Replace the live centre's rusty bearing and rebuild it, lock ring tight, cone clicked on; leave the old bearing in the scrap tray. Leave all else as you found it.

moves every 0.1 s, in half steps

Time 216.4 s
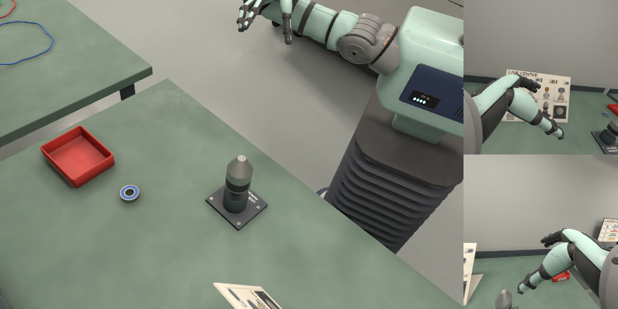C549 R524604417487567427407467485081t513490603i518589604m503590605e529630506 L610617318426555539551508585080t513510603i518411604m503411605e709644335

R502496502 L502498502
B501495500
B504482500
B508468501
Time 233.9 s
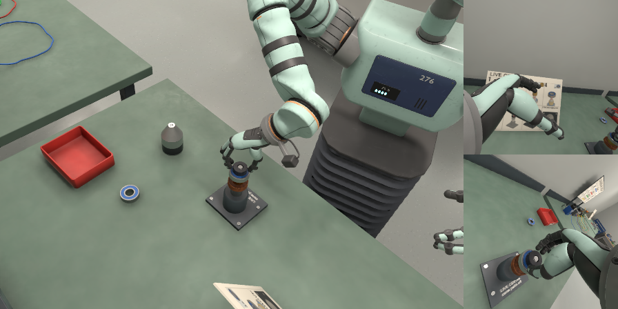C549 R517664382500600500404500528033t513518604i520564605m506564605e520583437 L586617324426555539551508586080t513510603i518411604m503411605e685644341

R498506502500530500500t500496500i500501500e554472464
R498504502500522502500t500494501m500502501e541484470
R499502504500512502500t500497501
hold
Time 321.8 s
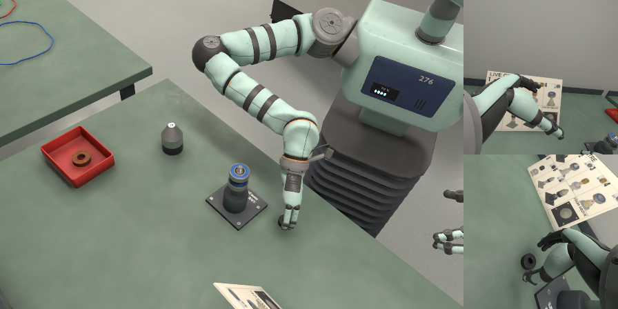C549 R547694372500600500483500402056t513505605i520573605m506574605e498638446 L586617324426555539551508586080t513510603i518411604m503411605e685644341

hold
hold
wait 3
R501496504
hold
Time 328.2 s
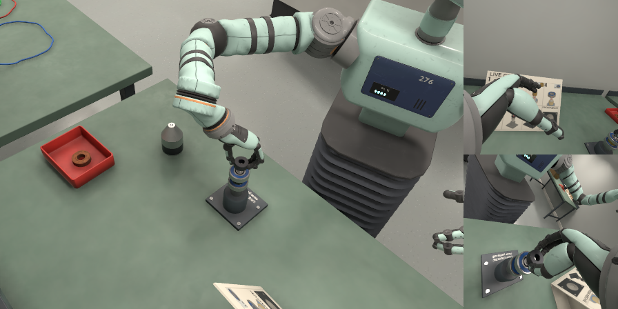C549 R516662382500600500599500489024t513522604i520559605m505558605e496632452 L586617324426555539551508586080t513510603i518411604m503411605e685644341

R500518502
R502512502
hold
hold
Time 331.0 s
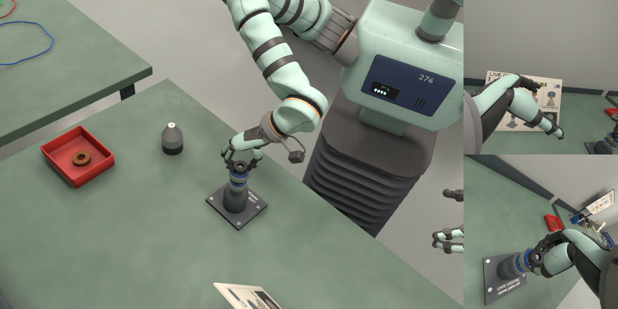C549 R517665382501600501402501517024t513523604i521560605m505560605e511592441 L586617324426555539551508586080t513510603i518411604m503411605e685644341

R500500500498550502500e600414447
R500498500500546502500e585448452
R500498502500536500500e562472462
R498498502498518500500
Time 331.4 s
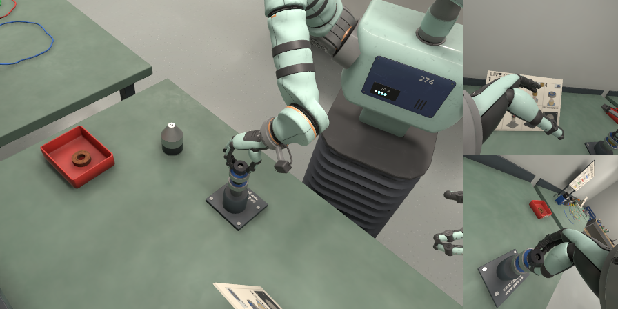C549 R517665382500600500411500545024t513523604i521560605m505560605e529578432 L586617323426555539551508586080t513510603i518411604m503411605e685644341

hold
R500500502
hold
R498500502t502510497i499493498m500494498
R496498503500498500500t500502500i500499500m500499500
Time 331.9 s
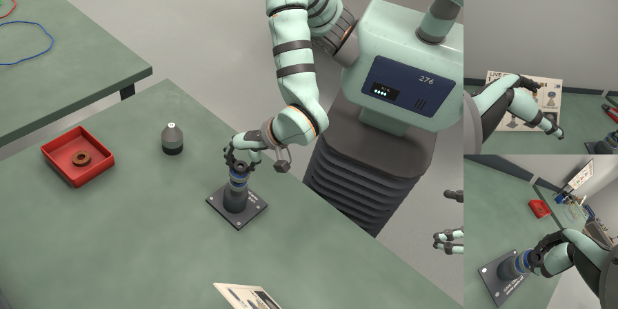C549 R517665382500600500411500546024t513523604i520560605m505559605e530577432 L586617324426555539551508586080t513510603i518411604m503411605e685644341

R496498501500496500500t500499500i500501500m500501500
R496498501500494500500t500499500i500502500m500502500
R496498503500490500500t501499500i500503500m500502500
R498498502500480500500t501499500i500503500m500503500
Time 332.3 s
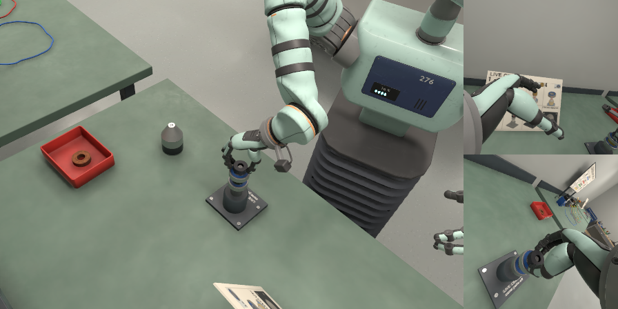C549 R516665382500600500409500542029t512519604i521561605m505561605e529577433 L586617324426555539551508586080t513510603i518411604m503411605e685644341

R500498502500464500500t501495500i500503500m500504500
R501498504500444500500t500494500m500502500
R501498504500426500500m500501500e437524556
R501498504500412498500t500498500e412552575
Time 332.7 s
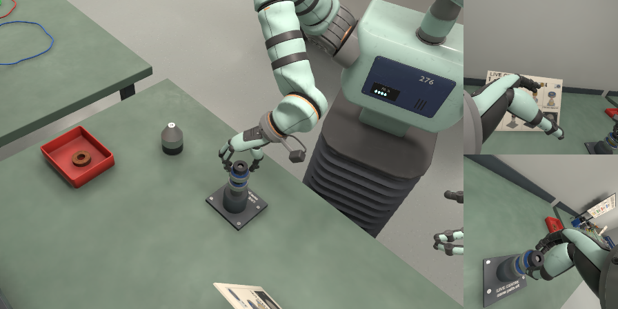C549 R517665382500600500400500509037t513515604i521564605m505564605e520580441 L586617323426554539551508586080t513510603i518411604m503411605e685644341

R498498502500406498500e412564587
R496498503498404500500
R498498502498404500500i499500500
R502498502500404498500
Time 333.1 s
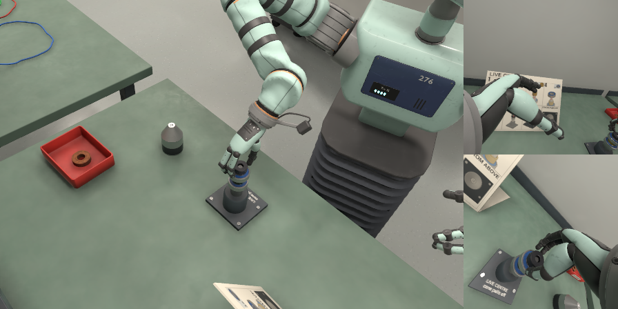C549 R516665382500600501425500434038t513514604i520565605m505564605e505592461 L586617324426555539551508586080t513510603i518411604m503411605e685644341

R502498502500404498500
R500496502498404498500
R500496502498404498500
R500496502498406498500
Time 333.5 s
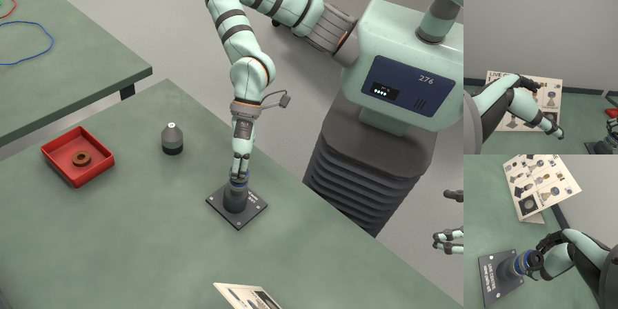C549 R517665382499600501489501401038t513513604i520565605m505564605e500600474 L586617324426555539551508586080t513510603i518411604m503411605e685644341

R500498500500406498500
R500498500500406498500
R502496500499404496500
R504496499499402496500e492522445
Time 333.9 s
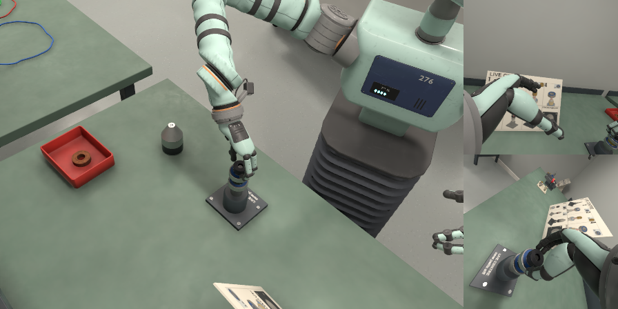C549 R516665382499600501557501418038t513513604i520565605m505564605e498606471 L586617324426555539551508586080t513510603i518411604m503411605e685644341

R506496499500404498500
R506496499502412498500e491548430
R506496501502424498500e488582437
R504498501502442498500e491590449
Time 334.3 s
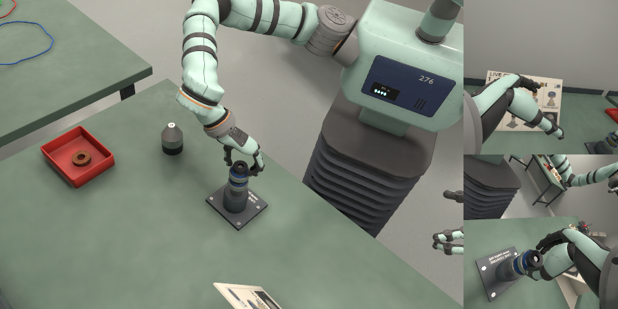C549 R517665382499600500594501465038t513513604i520565605m505564605e496616459 L586617324426555539551508586080t513510603i518411604m503411605e685644341

R500500502500460500500e496574458
R501500504500480500500
Re500520490
R504496501
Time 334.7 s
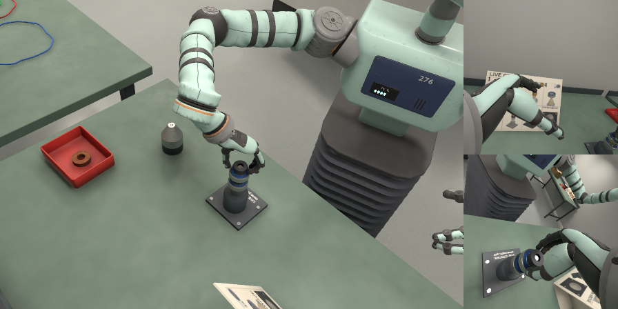C549 R516665382500600499599500489038t513513604i520565605m505564605e496626454 L586617324426555539551508586080t513510603i518411604m503411605e685644341

hold
Rt500504500i500496500m500497500
R502498502500502500500t500505500i500491500m500496500
R502496502500504500500t500505500i500495500m500496500
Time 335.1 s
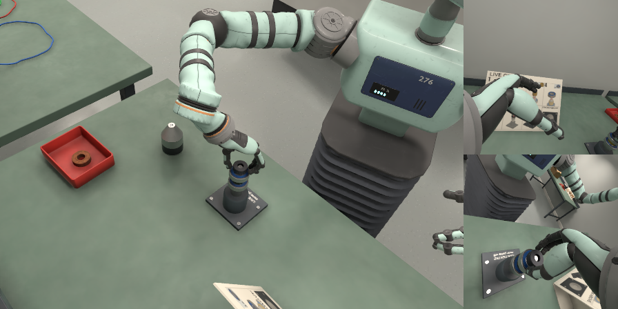C549 R516665382500600500599500488033t513516604i520561605m505562605e496626454 L586617324426555539551508586080t513510603i518411604m503411605e685644341

R503496504500504500500t500504500i500495500m500496500
R502496502500504500500t500501500i501500500m500496500
R502498502500506500500t500499500m500496500
R502498502500510500500t500505499i500497499m500499500
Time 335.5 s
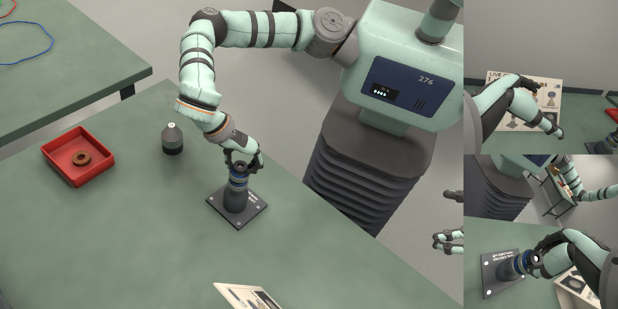C549 R517665382500600500599500484028t513517605i520559605m505558605e496626455 L586617324426555539551508586080t513510603i518411604m503411605e685644341

R500496502500520500500t501514497i499493498m500497498
R500496502500534500500t501516496i499492498m500496498
R502498502500554500500m500494498
R502496502500574500500
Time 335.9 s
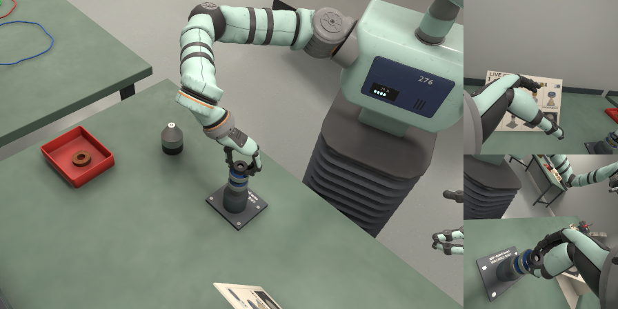C549 R516665382500600501591501459025t511520604i521557605m505557604e495625461 L586617324426555539551508585080t513510603i518411604m503411605e685644341

R502496502498586500500t503515496i498492498
R502496502498594500500t504517496i498491498m500493498
R502496502500596500500t504520495i498490498m500492498
R502496502498596500500m500492497
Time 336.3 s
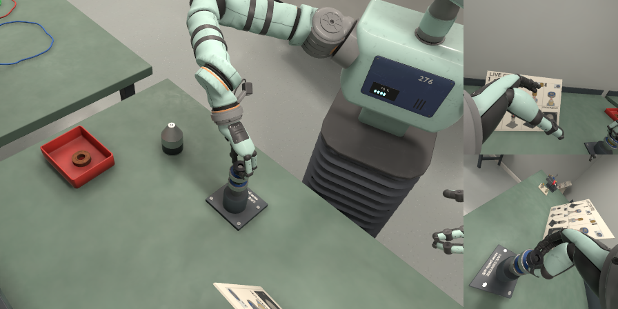C549 R516665382500600501543501410025t512520604i520557605m505557605e495619474 L586617324426555539551508586080t513510603i518411604m503411605e685644341

R502498502498596500500
R502498502500596500500m499492497
R502496502500596500500
R504498499498596500500e500490453
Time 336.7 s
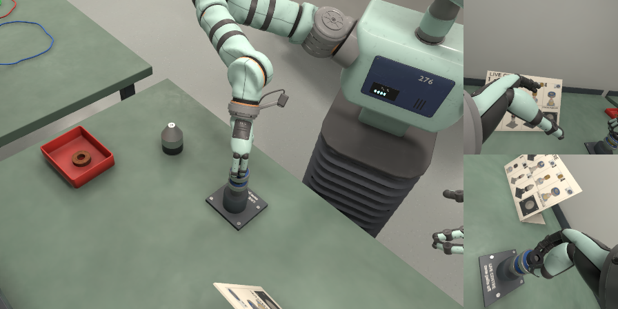C549 R516665382501600501472501404024t512520604i520557605m505557605e496616474 L586617324426555539551508586080t513510603i518411604m503411605e685644341

R502498500498596502500
R502496500500596502500
R502498500502598502500
R502498500502596502500
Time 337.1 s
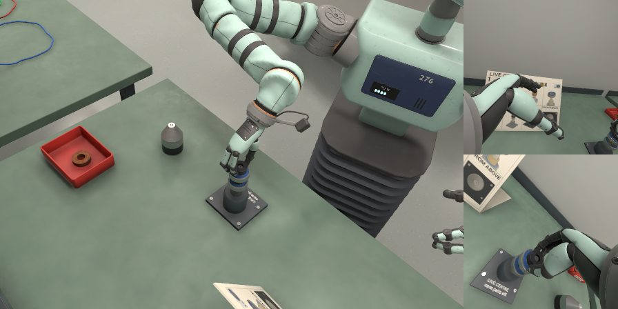C549 R516665382502600500420501440024t512520604i520557605m505557605e497612459 L586617324426555539551508586080t513510603i518411604m503411605e685644341

R502496500503590504500
R504498499503584504500e544438419
R506500499502570502500e572390428
R504498499502556502500e596368438
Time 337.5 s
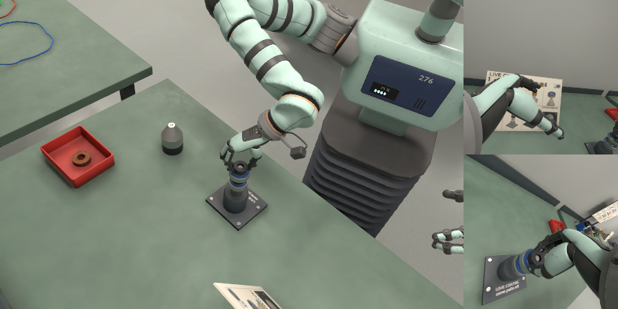C549 R517666382501600500400501507024t511521604i520558606m505558605e507597443 L586617324426555539551508586080t513510603i518411604m503411605e685644341

R500496502502552502500t506518495i499488497e603390442
R500496500500548502500e598424445
R498496500500542502500e581452453
R498496500500528502500
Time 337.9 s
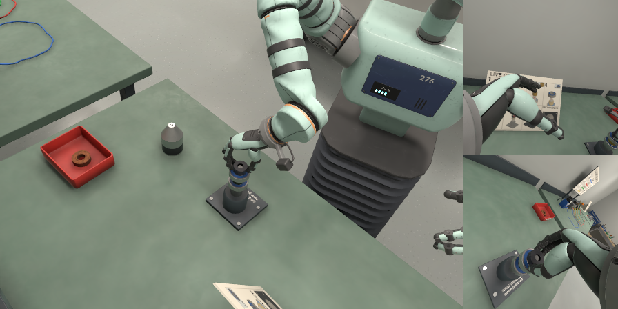C549 R517665382501600500407501538024t512521604i520558606m505558605e527579433 L586617324426555539551508586080t513510603i518411604m503411605e685644341

Re523494482
R498496500
hold
Rt504517495i498489497m500493497
Rt502508498i499495499m500497499
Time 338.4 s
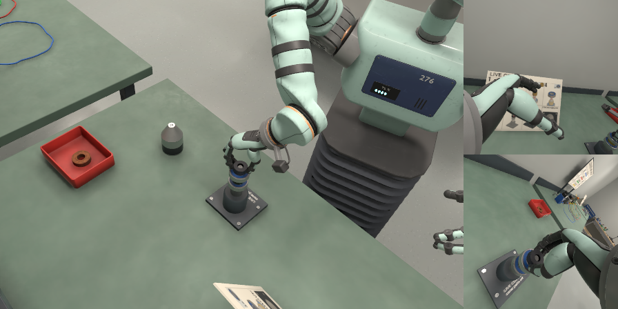C549 R517665382500600500411500546024t512521604i520558606m505557605e529577432 L586617324426555539551508586080t513510603i518411604m503411605e685644341

R498496500500498500500t500499500i500501500m500501500
R500496500500496500500
R500496500502492500500t500499500i500502500m500502500
R500496500502484502500t501498500i500502500m500502500
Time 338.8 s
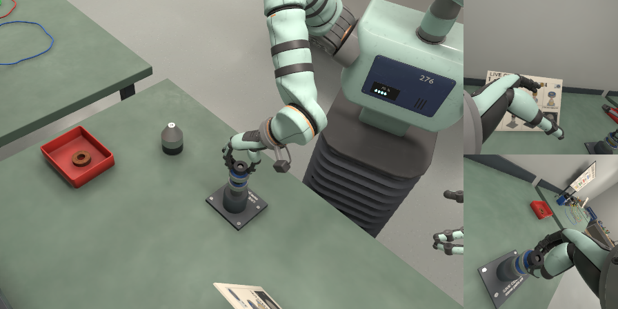C549 R516665382500600500409500541029t512518604i520560606m505560605e529577432 L586617324426555539551508586080t513510603i518411604m503411605e685644341

R500496502500474502500t501496500i500504500m500504500
R501496504500456500500t501495500i500505500m500505500
R498498502500436498500t500497500
R499498504500420498500m501502500e426538564
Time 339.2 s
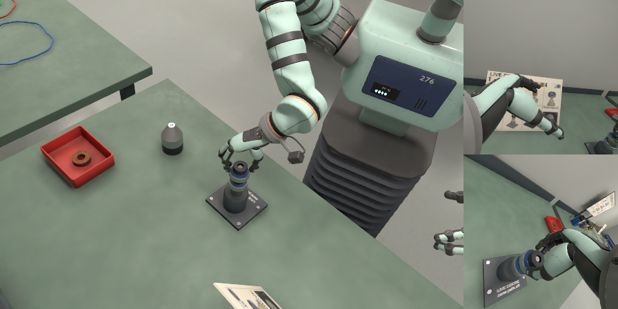C549 R517665382500600501400500502038t513514604i520565606m505565605e523578438 L586617323426554539551508586080t513510603i518411604m503411605e685644341

R501498504500408500500e403566583
R498498502498406500500
R496498503498404498500
R500498502498404498500
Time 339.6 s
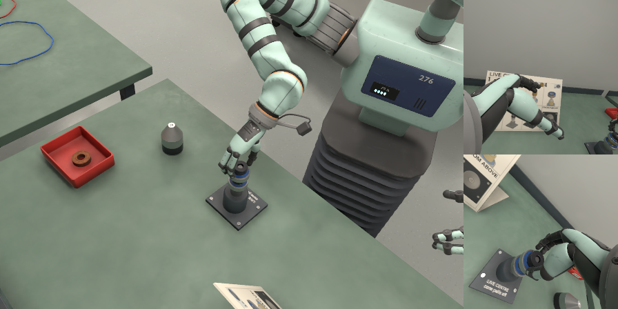C549 R516665382500600501424501435039t513514604i520565606m506565605e506591458 L586617324426555539551508586080t513510603i518411604m503411605e685644341

R502496502498404500500
R502498502500402500500
R500498502500402498500
R500498502500404498500
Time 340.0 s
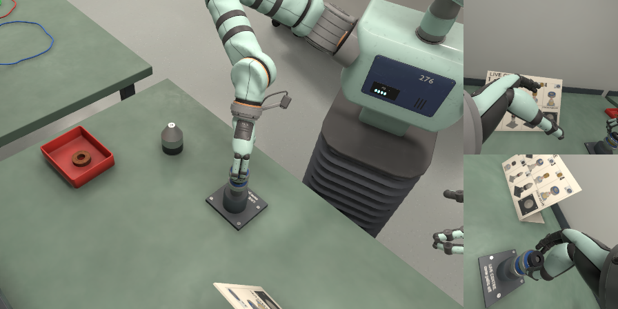C549 R517665382499600501478501402039t513514604i520565606m506565605e501600473 L586617324426555539551508586080t513510603i518411604m503411605e685644341

R500496502498408498500
R500496500497408496500
R500498500500406498500
R502498500500404498500
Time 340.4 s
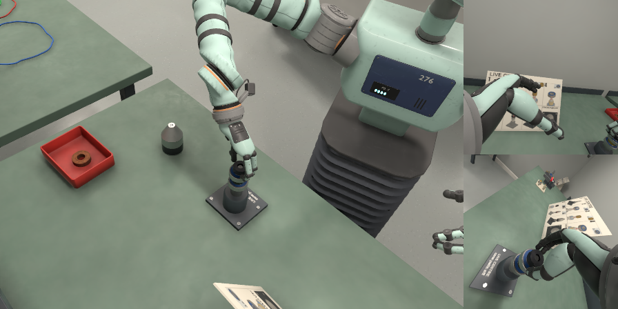C549 R516665382498600500555501417039t513514604i520565606m506565605e499605473 L586617324426555539551508586080t513510603i518411604m503411605e685644341

R504496499502402498500e494520436
R504496499502406498500
R506496501502414498500e490558433
R506496501500430498500e486592448
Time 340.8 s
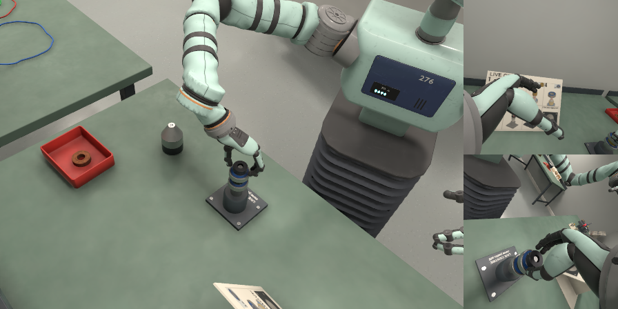C549 R517665382499600500595501470039t513514604i520565606m506565605e497612460 L586617323426555539551508586080t513510603i518411604m503411605e685644341

R502500502500450498500e491592453
R501500504502470498500e498566466
R501498504502488500500
hold
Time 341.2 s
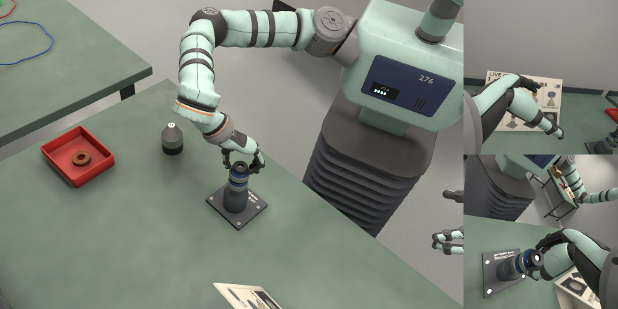C549 R516665382500600500599500488039t513514604i520565606m506565605e496625455 L586617324426555539551508586080t513510603i518411604m503411605e685644341

hold
hold
hold
Rt500504500i500496499m500497500
R502498502500502500500t500506500i500494499m500492500
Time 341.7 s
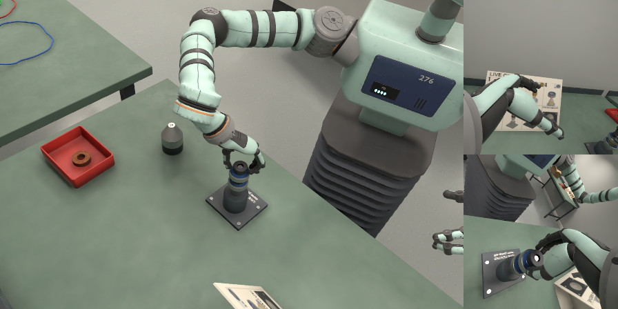C549 R516665382500600500599500488035t513516604i520563605m506563605e496625454 L586617324426555539551508586080t513510603i518411604m503411605e685644341

R502498502500504500500m500496500
R502496502500504500500t500505500i500496500m500496500
R502496502500506500500t500499500i500496500m500496500
R502496502500510500500
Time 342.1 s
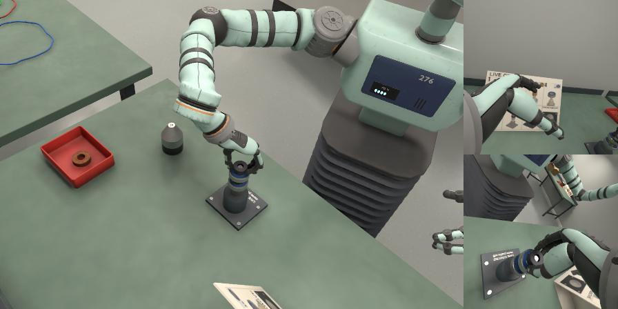C549 R517665382500600500599500484028t512517605i520558605m506558605e496625455 L586617324426555539551508586080t513510603i518411604m503411605e685644341

R502496502500518500500t500505499i499500500m500499500
R500498502500530500500t501514497i499497499m500497498
R500498502500550500500t502521494i499493498m499494497
R501498504500570500500t503521494i499491498m499493497
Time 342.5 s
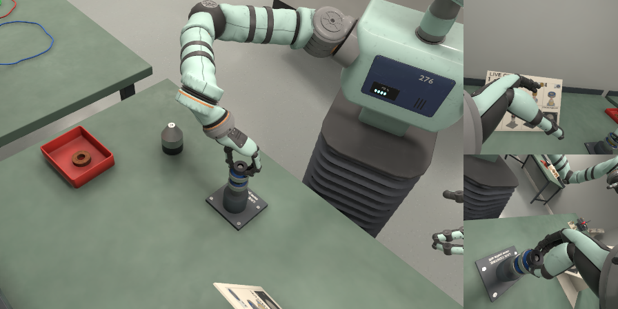C549 R516665382500600501592500461025t511520604i520558605m505557604e495625461 L586617324426555539551508586080t513510603i518411604m503411605e685644341

R503496504498584500500i499491498m499492498
R502496502498592500500i498490498
R502496502498596500500t505519495
R504496501500596500500
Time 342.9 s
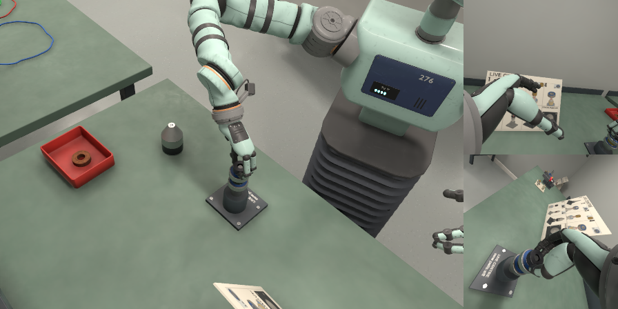C549 R516665382499600501547501411024t511521604i520558605m505557605e495619474 L586617324426555539551508585080t513510603i518411604m503411605e685644341

R504498501500596500500
R504498501498596500500
R504498501498596500500
R504498499500596500500
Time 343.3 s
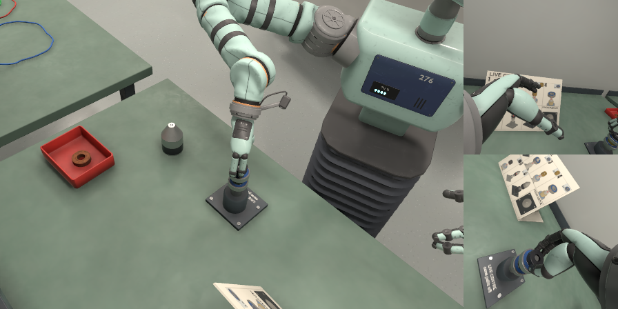C549 R516665382501600501467501406024t511521604i520558605m504556605e496615475 L586617324426555539551508586080t513510603i518411604m503411605e685644341

R502496500500596500500
R502498500500596502500e506488422
R502498500500598502500
R502496498501596504500
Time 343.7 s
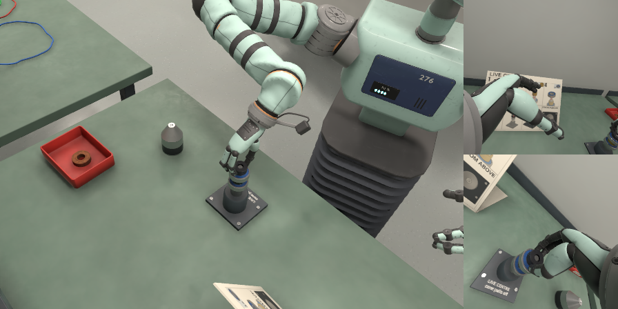C549 R516665382502600499412501452024t511520604i520558605m504556605e497612460 L586617324426555539551508586080t513510603i518411604m503411605e685644341

R502496498503592504500
R504498497502588502500e543440415
R506500499502574502500e570392426
R504498499502560502500e596368436
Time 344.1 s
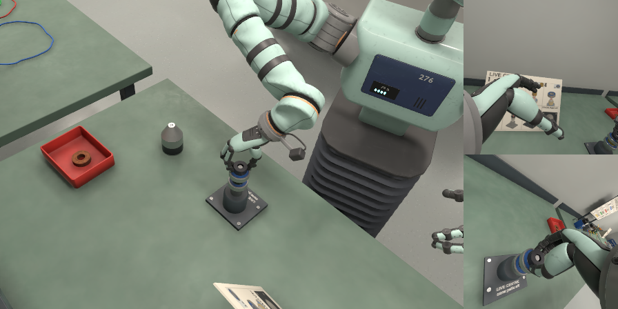C549 R517666382501600500401501510024t510521604i520559605m504557605e507598444 L586617324426555539551508586080t513510603i518411604m503411605e685644341

R500496500502554502500e605388440
R500496500500548502500e596424446
R498496500500542502500e581452453
R498496500500530502500e555474466
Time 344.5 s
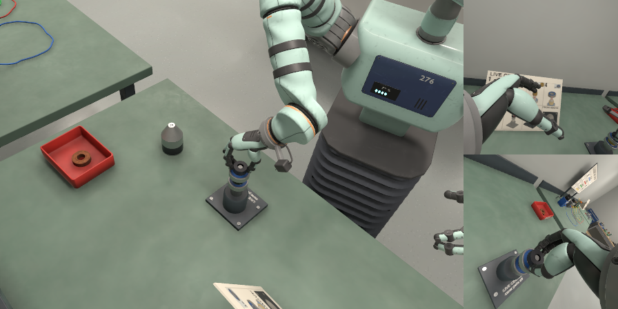C549 R517666382500600500410500543024t511521604i520559605m504557605e526579433 L586617323426555539551508586080t513510603i518411604m503411605e685644341

R498496500500514502500
R498496500
Rt506519495i499489497m501491497
Rt506518495m501492497
R498496500500498500500t503509498i499495499m500496499
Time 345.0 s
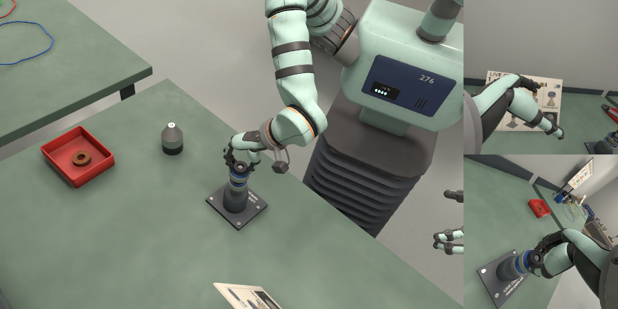C549 R517666382500600500411500546024t511521604i520558605m505557605e529578431 L586617324426555539551508586080t513510603i518411604m503411605e685644341

Rt499500500i500501500m499500500
R498496500500496500500t500499500m499501500
R500496500500492500500t500499500i500502500m500502500
R500496500500486500500t501499500i500502500m500503500
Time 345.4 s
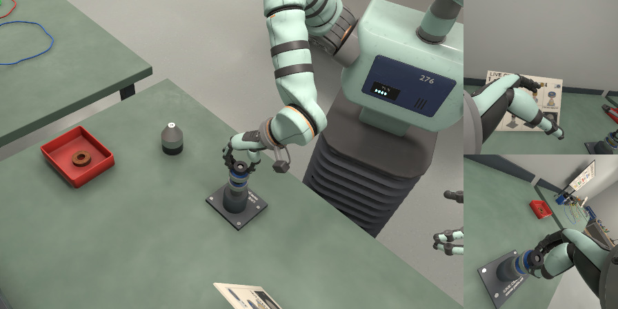C549 R516665382500600500410500543028t510519604i520560605m504559605e529578432 L586617323426555539551508586080t513510603i518411604m503411605e685644341

R500496502500476500500t501497500i500504500m500503500
R501498504500458500500t501495500i500504500m500505500
R498498502500436500500t501496500m501504500
R500498502500420500500t501498500e432532561
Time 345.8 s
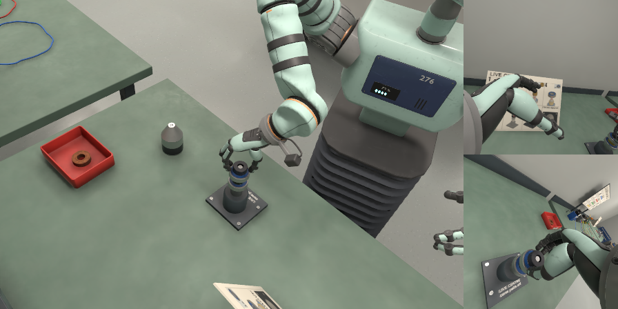C549 R516665382500600500401500512037t511515604i520564605m505564605e523578438 L586617323426554539551508586080t513510603i518411604m503411605e685644341

R501498504500410500500t501499500e409560580
R498498502498406500500
R496498503498404500500
R501498504500404498500
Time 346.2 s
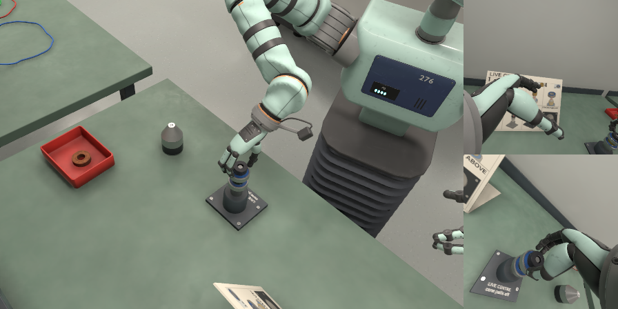C549 R516666382500600501417500444038t512514604i520565605m505565605e507590457 L586617324426555539551508586080t513510603i518411604m503411605e685644341

R502496502500404498500
R500498502498404498500
R500498502498404498500
R500498502500404498500
